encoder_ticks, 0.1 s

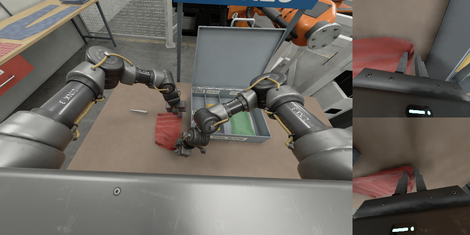R joints 75 11 -119 120 -42 -34 98, 321 7 848, 3 41 -91, -100 9 0, 20. L joints 85 1 -123 75 -43 8 -18, 534 -7 848, -2 -26 -97, -8 -96 26, 20. Torso joints 812. Base. Head 2 58. Camera 119 2 1493, 53 2 -85, 4 -100 0
2904,2173,698,3412,1572,1657,3163,20,3018,2065,654,2903,1559,2139,1848,20,812,0,0,2048,2072,2708

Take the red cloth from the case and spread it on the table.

2920,2169,694,3424,1570,1660,3182,20,3027,2070,658,2916,1554,2139,1853,20,811,0,0,2048,2073,2709
